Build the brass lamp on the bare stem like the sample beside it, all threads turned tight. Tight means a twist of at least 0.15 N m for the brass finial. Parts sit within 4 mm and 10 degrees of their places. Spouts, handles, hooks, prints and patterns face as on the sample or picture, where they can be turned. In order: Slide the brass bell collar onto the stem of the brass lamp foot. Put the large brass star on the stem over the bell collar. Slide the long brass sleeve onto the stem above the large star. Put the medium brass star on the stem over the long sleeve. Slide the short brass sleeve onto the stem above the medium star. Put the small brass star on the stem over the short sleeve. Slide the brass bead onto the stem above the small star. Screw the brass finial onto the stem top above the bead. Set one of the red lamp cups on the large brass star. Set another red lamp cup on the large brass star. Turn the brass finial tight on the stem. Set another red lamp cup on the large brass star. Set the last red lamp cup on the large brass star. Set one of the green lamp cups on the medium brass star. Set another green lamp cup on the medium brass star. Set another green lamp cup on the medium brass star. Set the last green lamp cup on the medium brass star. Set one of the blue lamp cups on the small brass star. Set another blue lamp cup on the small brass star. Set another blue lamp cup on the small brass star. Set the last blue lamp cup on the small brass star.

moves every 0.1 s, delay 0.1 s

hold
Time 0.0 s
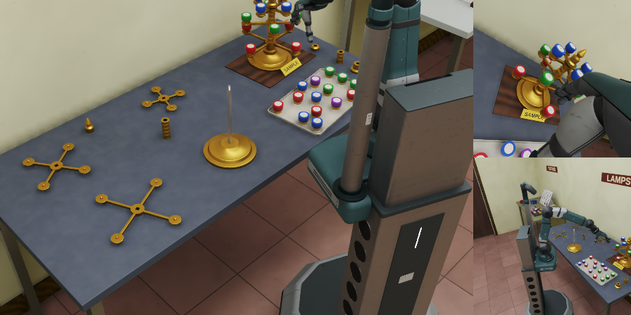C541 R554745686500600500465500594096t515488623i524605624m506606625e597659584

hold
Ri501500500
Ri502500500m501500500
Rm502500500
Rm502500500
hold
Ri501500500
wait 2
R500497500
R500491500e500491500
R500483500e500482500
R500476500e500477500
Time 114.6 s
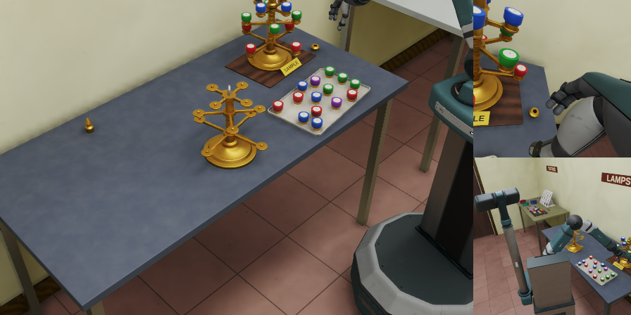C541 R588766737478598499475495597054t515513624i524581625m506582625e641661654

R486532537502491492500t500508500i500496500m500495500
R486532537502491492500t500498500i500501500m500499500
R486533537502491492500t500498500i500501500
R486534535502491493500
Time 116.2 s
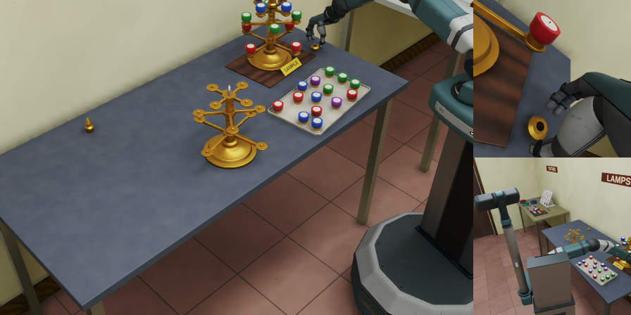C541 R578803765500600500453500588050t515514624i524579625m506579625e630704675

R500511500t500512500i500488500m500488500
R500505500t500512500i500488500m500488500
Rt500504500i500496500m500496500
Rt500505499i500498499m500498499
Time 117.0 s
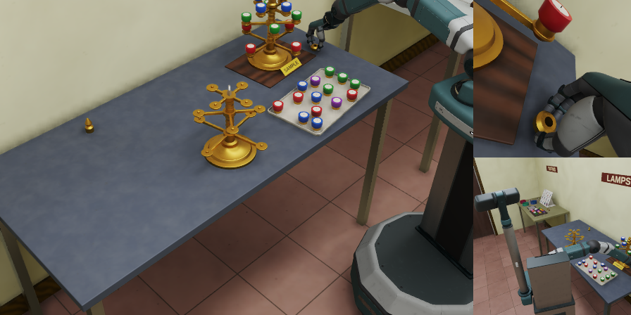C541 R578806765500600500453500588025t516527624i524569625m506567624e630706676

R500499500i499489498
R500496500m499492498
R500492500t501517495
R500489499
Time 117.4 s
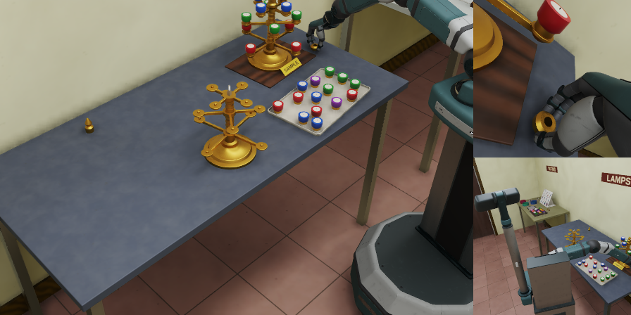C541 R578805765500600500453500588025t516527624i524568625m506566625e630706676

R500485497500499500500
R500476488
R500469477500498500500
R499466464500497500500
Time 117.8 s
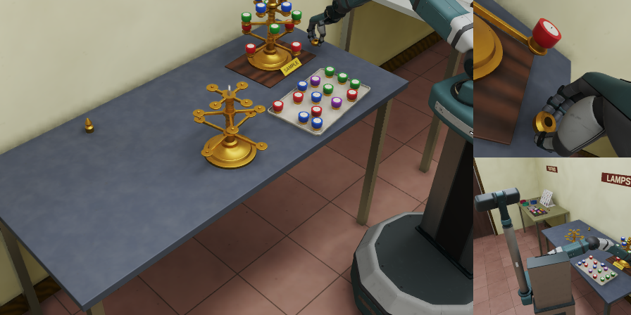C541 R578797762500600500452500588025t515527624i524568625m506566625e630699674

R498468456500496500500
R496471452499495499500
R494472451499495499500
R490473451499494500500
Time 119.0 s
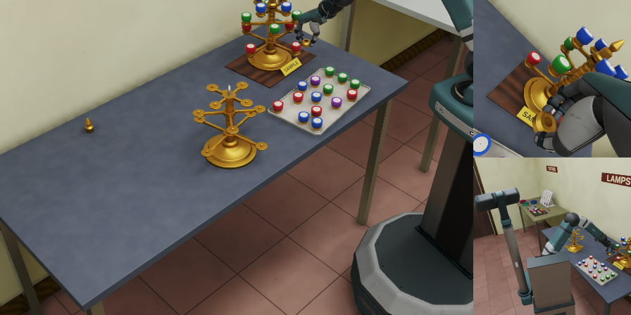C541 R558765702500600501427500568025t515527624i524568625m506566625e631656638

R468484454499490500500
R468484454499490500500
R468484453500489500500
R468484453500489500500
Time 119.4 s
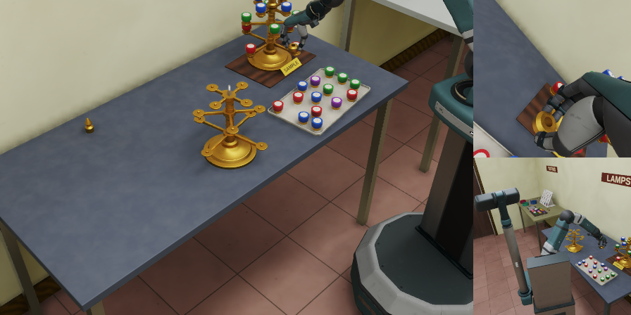C541 R546759685500600500418500558025t515527624i524568625m506566625e629653632

R469484453500490500500
R469484454499490500500
R469484454499490500500
R468484453500490501500
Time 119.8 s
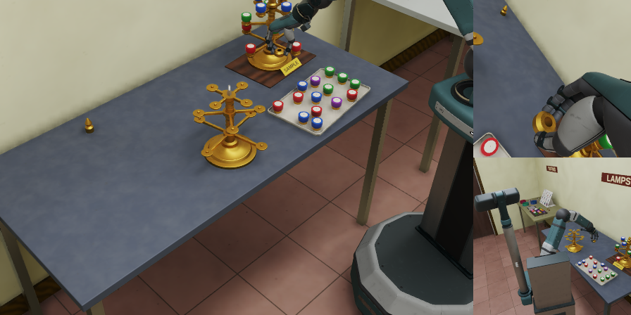C541 R533752667501600500410500544025t515527624i524568625m506566625e627652624

R468484453500490501500
R469484453500491500500
R469484454499491500500
R469484454500491500500
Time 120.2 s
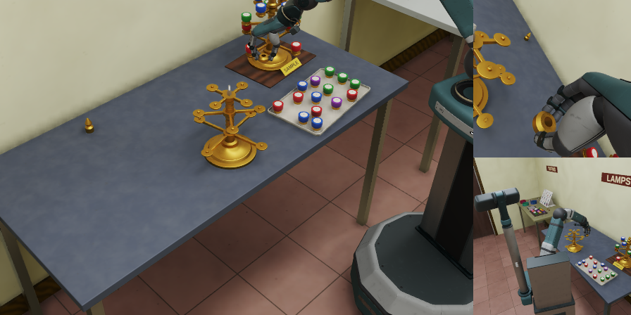C541 R520745648500600500405500531025t515527624i524568625m506566625e623652618

R469484453500491500500
R469485453500491500500
R469486454500491501500
R470489454500492501500
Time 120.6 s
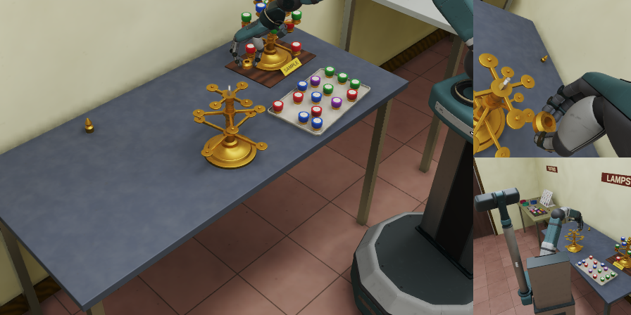C541 R505738627500600500401500516025t515527624i524568625m506566625e616657611

R472493456500493500500i498489497m501492497
R479503466500495500500
R487511479500497501500
R494509490
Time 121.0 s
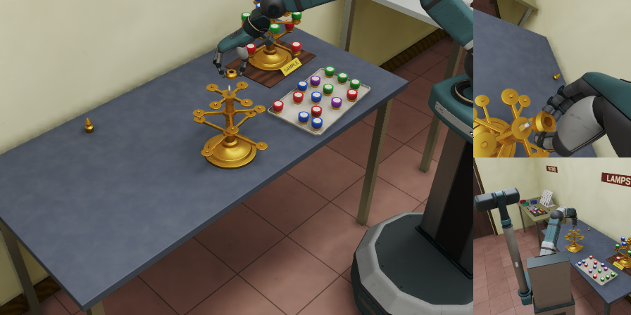C541 R496739613501600500400500508025t515527624i524568625m507566625e609662607

hold
R500500499500500500500
hold
hold
R500504501499502502500
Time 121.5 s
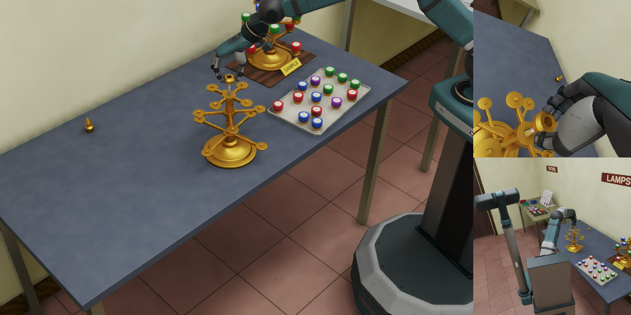C541 R495740612500600500400500508025t515527624i524568625m507566625e609663607

R501509501498503503500
R501513501
R500513501
R500514500
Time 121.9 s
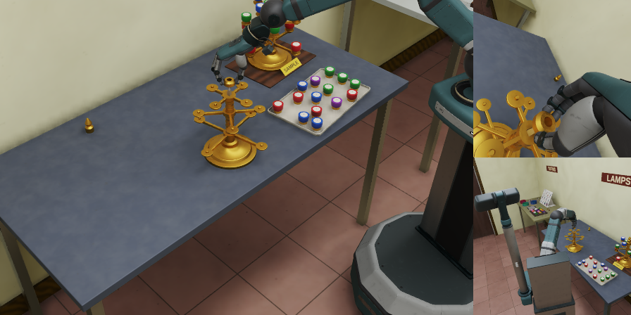C541 R495744612498600498401498511025t515527624i524568625m507566625e608663607

R500514500
R501514500
R500513500
R500508500
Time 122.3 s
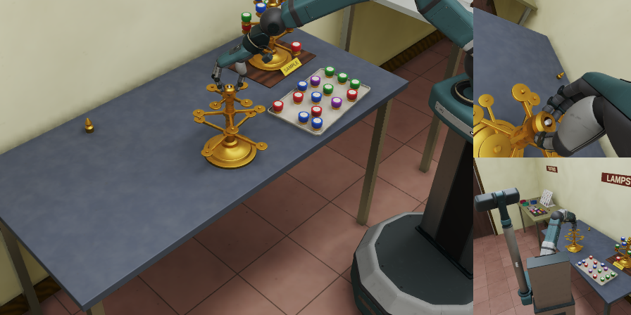C541 R495750612498600498401498511025t515527624i524568625m507566625e607665607

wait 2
Rt501508498i499494499m500496499
R500499500t500499500i500499500m500499500
Rt500498500i500502500m500502500
Rt500496500i500504500m500504500
Rt500490500i500511500m500511500
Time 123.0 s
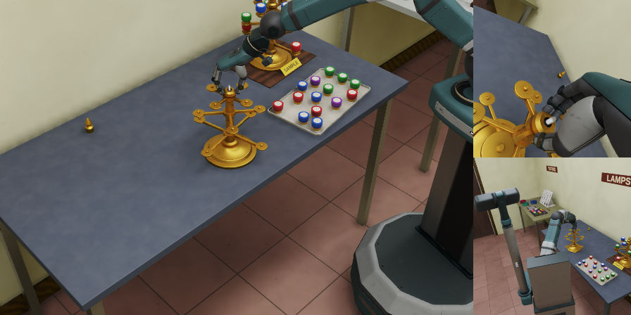C541 R495751612498600498401498511029t515524624i524569626m507568625e607665607

R500497500t500489500i500511500m500512500
R500485500t500493500i500507500m500508500
R501472500
R501466500m499500500
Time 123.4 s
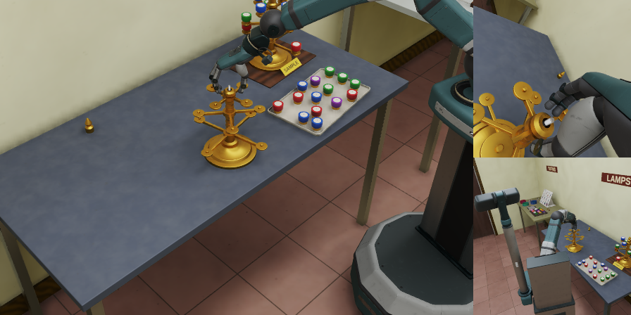C541 R495747612498600498401498511049t515515624i524579626m507579625e608663607

R500469500
R500482500
R500493500
hold
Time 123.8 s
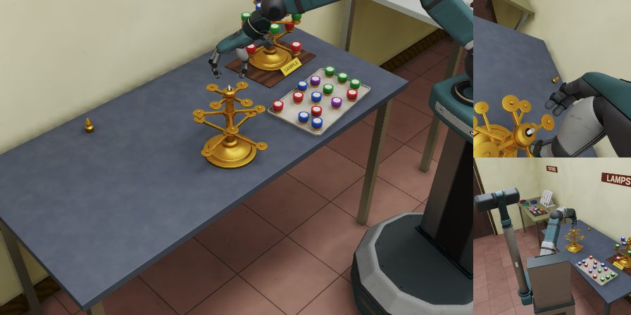C541 R495737612498600498401498511049t515515624i524579626m506579625e611661607

hold
hold
B505500503
B513500507
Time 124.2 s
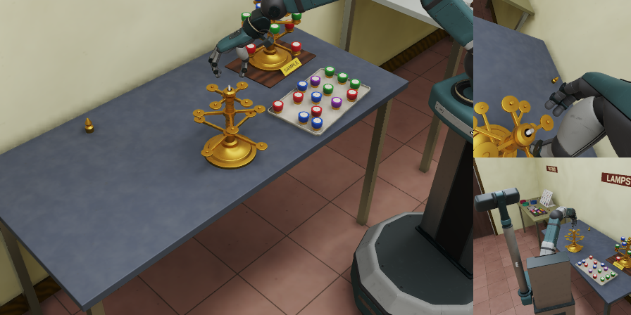C541 R495736612497600498401498510049t515515624i524579626m506579625e610661606

B522500513
B531501518
B539501524
B547501527
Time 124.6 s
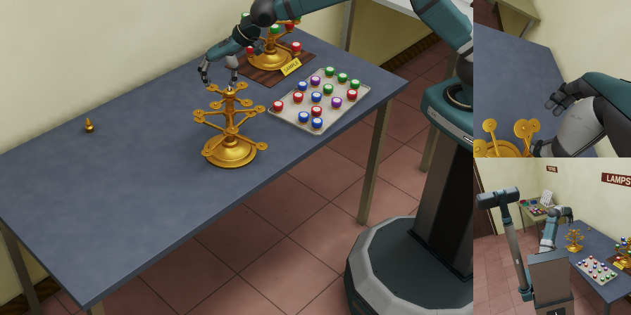C541 R485736595498600498400498505049t515515624i524579626m506579625e600661596

R499501499 B554501530
B560502535
B564502538
B567502539
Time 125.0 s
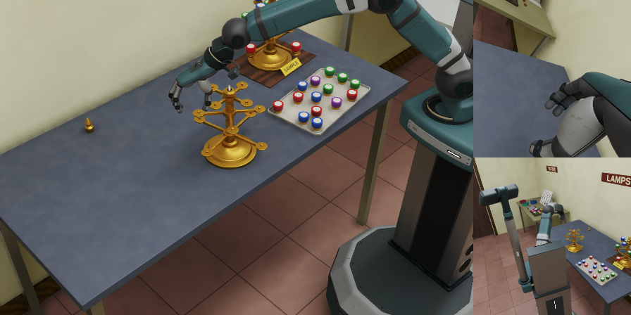C541 R466737562498600498400498495049t515515624i524579626m506579625e581661574

R500500500 B570503540
B571503543
B571503541
B570503539
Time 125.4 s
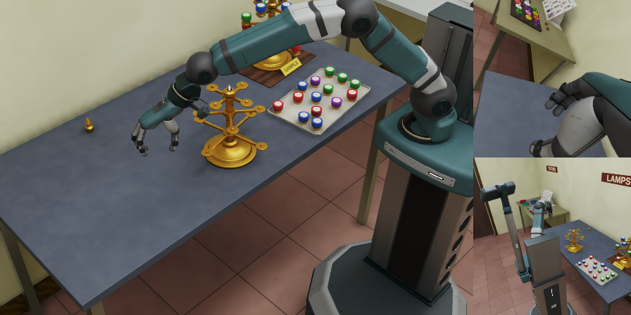C541 R448737519498600498402498483049t515515624i524579626m506579625e561661546

B568503539
B564502536
B559502533
B552502530
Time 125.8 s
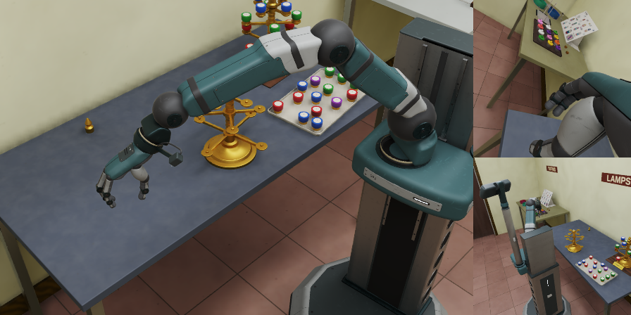C541 R436737479498600498404498472049t515515624i524579626m506579625e545661518

B545502527
B538501521
B530501516
R500499502 B521501511
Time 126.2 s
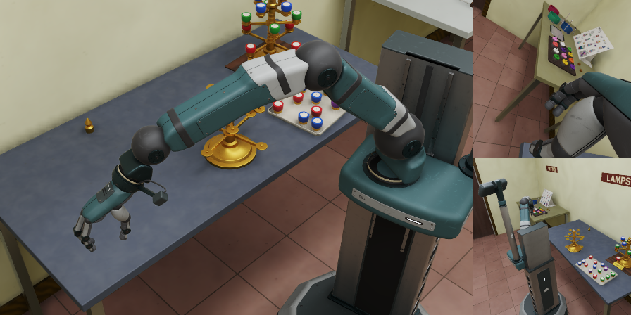C541 R432737453499600498406498466049t515515624i524579626m506579625e538661500

B511501506
B504500501
B503500495
B507500487
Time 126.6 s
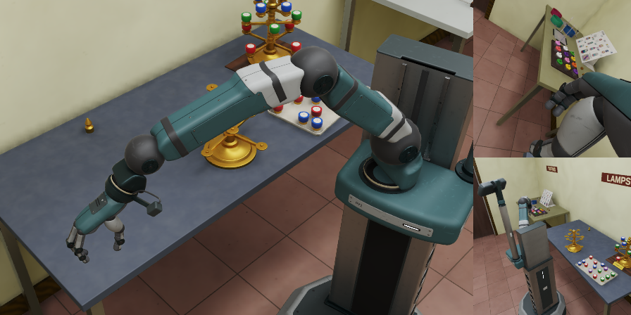C541 R430736451498600497406498465049t515515624i524579626m506579625e536661497

B512500477
R499501500 B517500467
B521500458
B524499450
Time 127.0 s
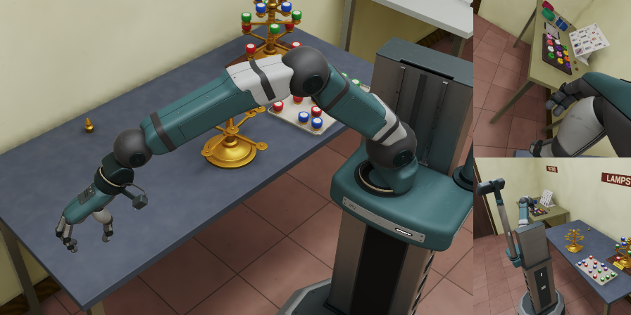C541 R420736460498600498404498473049t515515624i524579626m506579625e529661497

R499501500 B527499442
B531498436
B534498430
R499500500 B536498425
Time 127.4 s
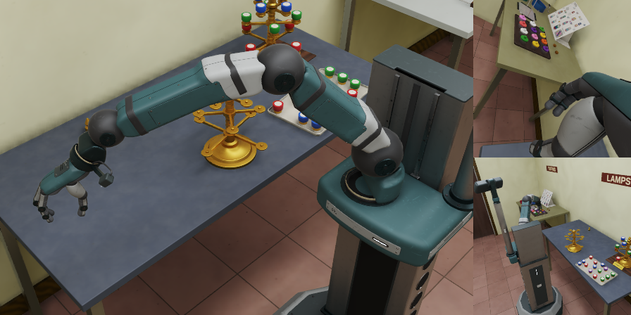C541 R403737483498600498400498491049t515515624i524579626m506579625e517661500

B538497421
R500500501 B540497416
R500501501500501500500 B542496415
B543496414
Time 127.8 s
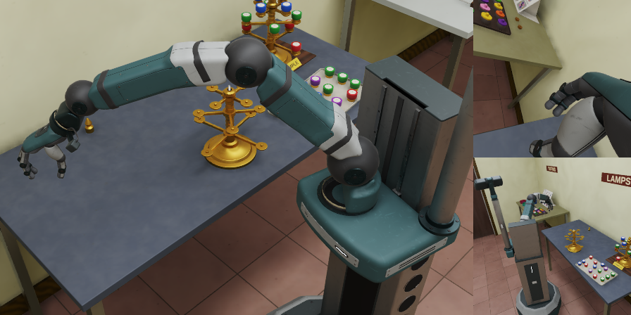C541 R386737518498600499401498515049t515515624i524579626m506579625e501661507

R499500501500500500500 B543496414
B543496415
B542496416
B541496418
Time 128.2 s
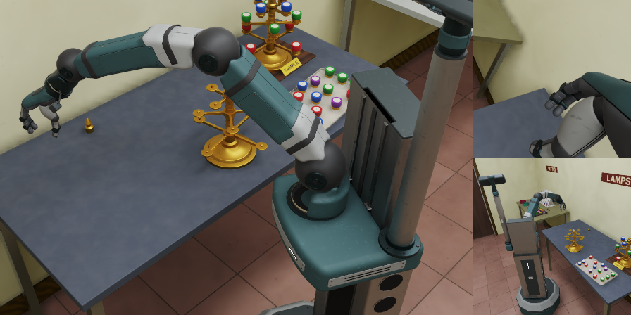C541 R377737558497600499408498539049t515515624i524579626m506579625e486661519

B540496422
B538497427
B535497432
R501499499 B533497437
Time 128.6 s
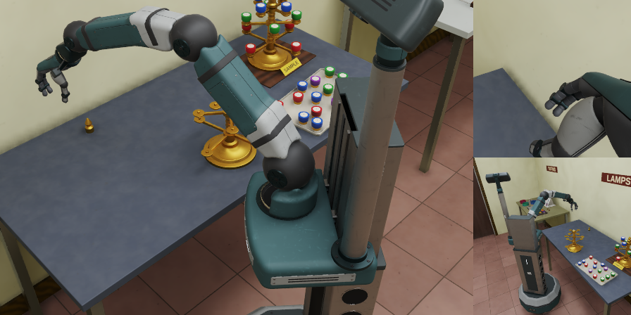C541 R378737595497600500419498559049t515515624i524579626m506579625e476661533

R501499500 B530497442
B527498449
R500500500 B523498457
R501499499 B519498464
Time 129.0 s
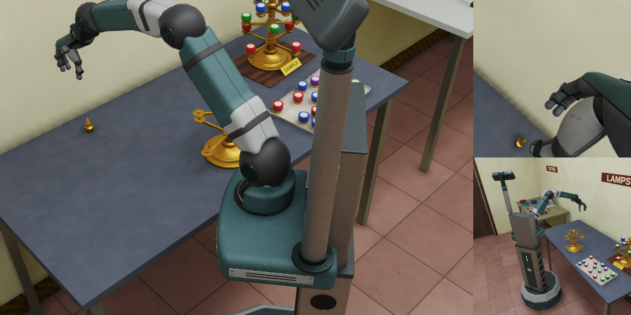C541 R383737618497600500428498570049t515515624i524579626m506579625e471661541

B515499470
R500500499 B511499478
B507499486
R500500499
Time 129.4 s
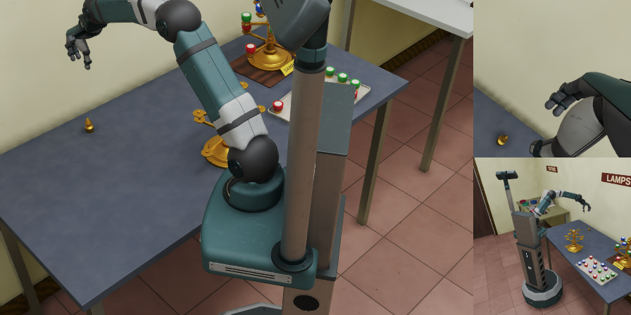C541 R387737630497600500434498575049t515515624i524579626m506579625e468661548

hold
hold
hold
hold
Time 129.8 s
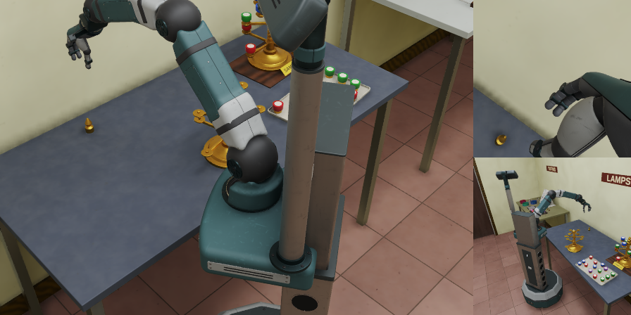C541 R387737630497600500434498575049t515515624i524579626m506579625e468661548

hold
hold
hold
R500502500t500501500i500498499m500499500 B500500500
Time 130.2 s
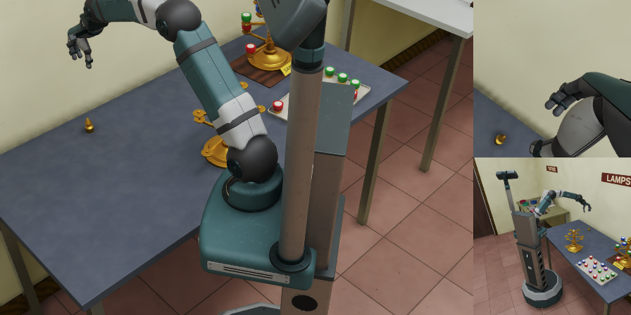C541 R388737630497600500435498576049t515515624i524579626m506579625e468661548

R498515502t500503500
R496530505t501510499i499495499m500496499
R493543507500499499500t500503500i500499500m500499500
R492549508t500509499i499495500m500495499
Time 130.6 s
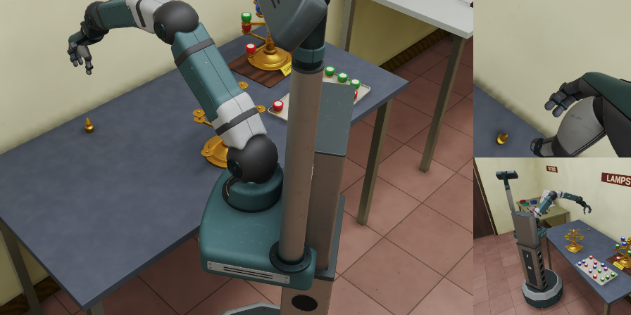C541 R386748632498600500434498575040t516521624i524576625m506576625e465666551

R492553508t500501500i500499500m500499500
R493553508500500499500t500497501i500500501m500500501
R493553508500499499500
R493554508
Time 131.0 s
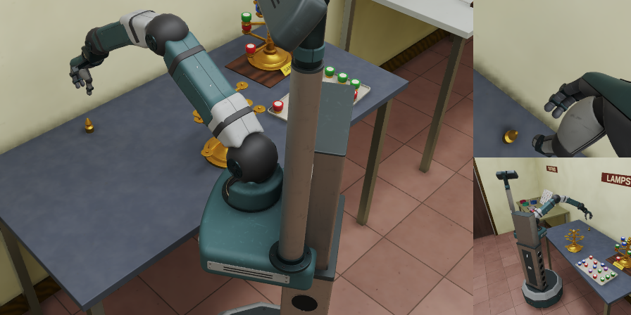C541 R383770636499600500433500575041t515520624i524575626m506576625e459679558

R493554508
R494552507500499500500
R496544505
R497534502
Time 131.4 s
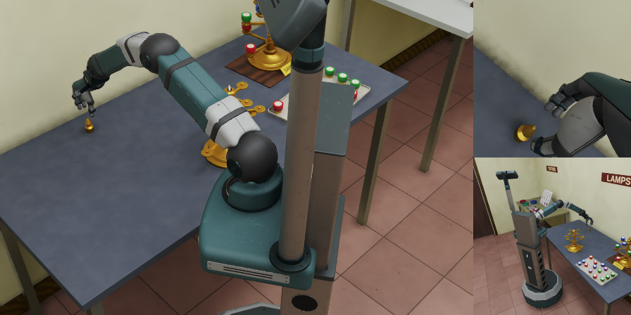C541 R380792638500600500433500574043t515518625i524576626m506576626e454694564

R499518501500500500500
R500506500
hold
hold
hold
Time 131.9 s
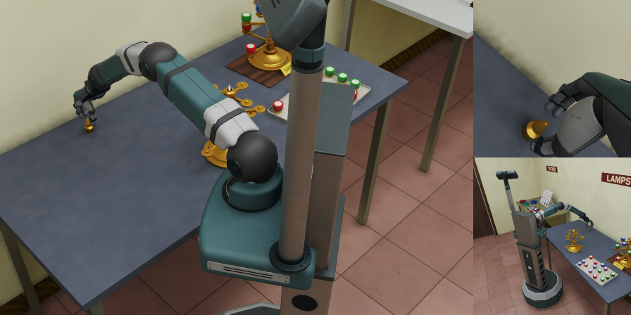C541 R380797639500600500433500574043t515518625i524576626m506576626e453698564

R500510500
R500520499
R500523499
R500518500t500507500i500493500m500493500
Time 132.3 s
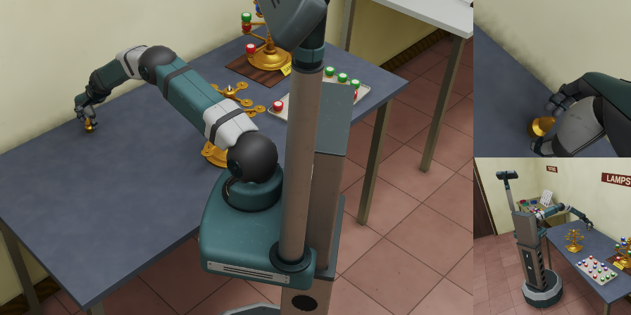C541 R380803639500600500433500574043t515518625i524576626m506576626e452702565

R500511500t500513500i500487500m500487500
R500505500t500513500i500487500m500487500
Rt500503499i500497499m500498499
Rt501508497i499496498m500498498
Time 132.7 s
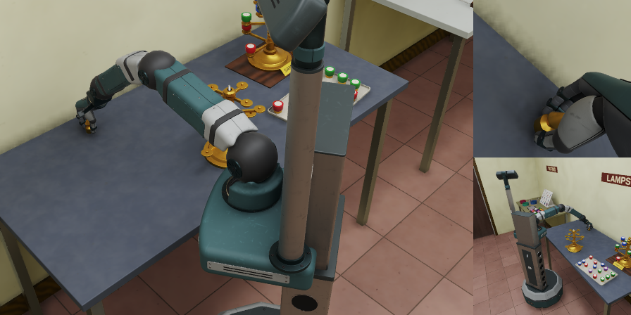C541 R380806638500600500433500574022t515528625i524565626m506565626e452705566

Rt501515495i499493497m500495497
Rt502518494i499490497m500492497
hold
Rt502516495i498489497m500493497
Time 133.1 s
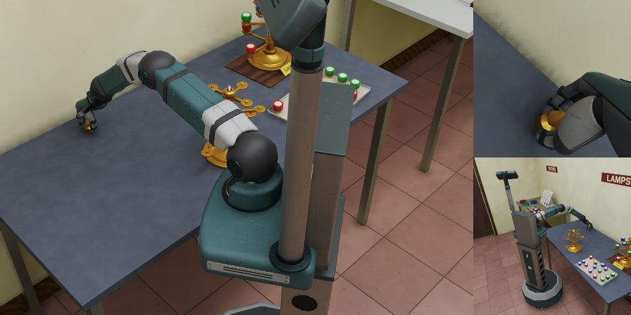C541 R380806638500600500433500574019t515531623i524565625m506564624e452705566

Ri498489497
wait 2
R500499500
hold
R500499500
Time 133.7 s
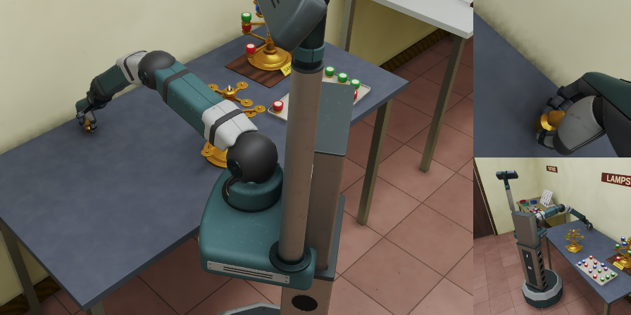C541 R380806639500600500433500574019t515531623i524565625m506564624e452705566

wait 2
R500496500
R500492500
R500490500
R501489499
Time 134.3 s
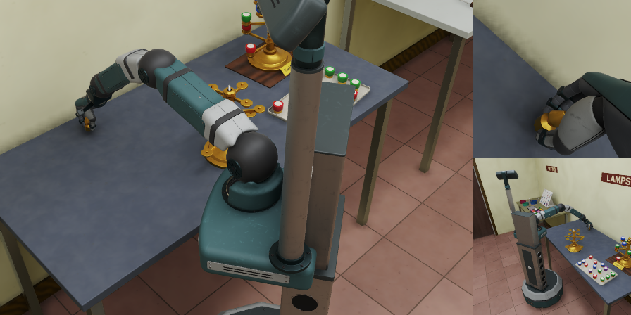C541 R380804639500600500433500574019t515531623i524565625m506564624e452703565

R503486499
R508482498
R520476496500502500500
R532470493500503500500
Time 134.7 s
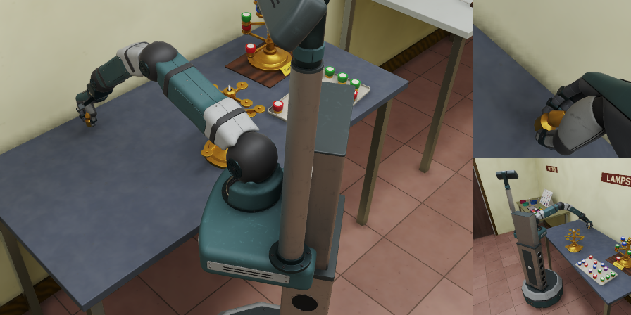C541 R384796638500600500433500575019t515531623i524565625m506564624e455694564

R541468491500504500500
R546470490500504500500
R548472489499505499500
R549473489499505499500
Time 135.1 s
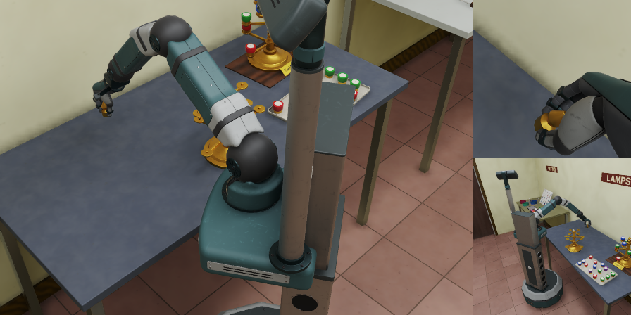C541 R402783633500600500438499579019t515531623i524565625m506564624e465674559

R549473489499506499500
R549473490500506500500
R549473490500506500500
R549474490499506499500
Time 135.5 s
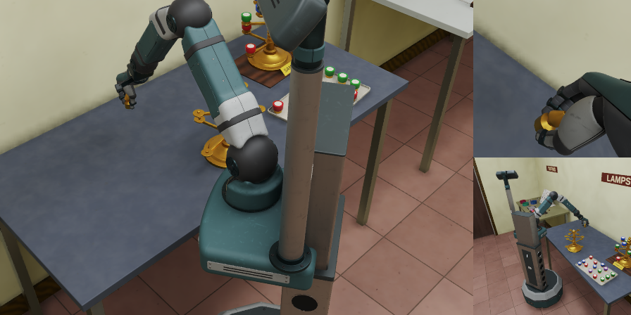C541 R422772628499600501445499584019t515531623i524565625m506564624e477659552

R550474490499507499500
R550474490499507499500
R550473490499508500500
R549474490500508500500
